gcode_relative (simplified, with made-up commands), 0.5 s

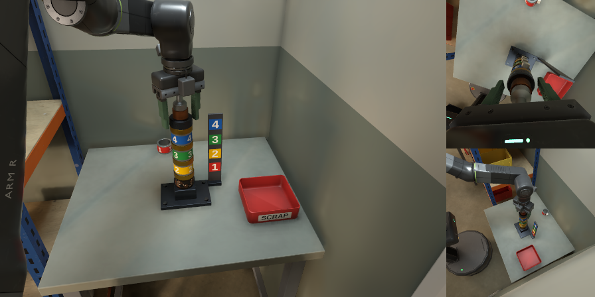R 662 -190 256, 0 1 -100, 52 -86 0, 72. Base. Camera 18 -216 605, 82 -10 -56, -11 -99 3

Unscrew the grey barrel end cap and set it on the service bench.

G91 G1 X0.0 Y-0.3 Z-0.3 A-0.2 B0.2 C0.0 S36.0
